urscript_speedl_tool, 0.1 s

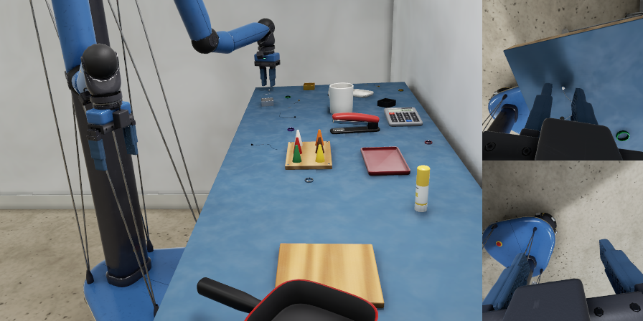R -319 402 1077, 0 100 0, -50 0 -87, 94. L 79 476 2035, 0 100 0, 86 0 -51, 28. Base. Camera 1370, -3 37 93, 100 7 0

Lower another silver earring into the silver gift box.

speedl(in_tool([0.000, 0.000, 0.000, 0.00, 0.00, 0.00]), a=5) # right
rq_move(0) # right
speedl(in_tool([0.007, 0.011, 0.051, 0.00, 0.00, 0.00]), a=5) # left
rq_move(178) # left
set_base([0.000, 0.000, 0.00])
